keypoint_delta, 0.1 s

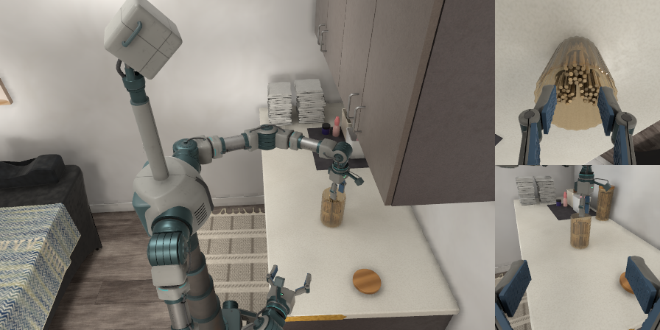R 72 991 668, 39 10 91, 92 -8 -39, 96. L 308 1114 1131, 1 100 0, -74 1 -68, 45. Base. Camera 1299, -4 64 77, 100 7 0

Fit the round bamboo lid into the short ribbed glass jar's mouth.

R541500514503521494495524498 L494469495509500493509498492 B500500500
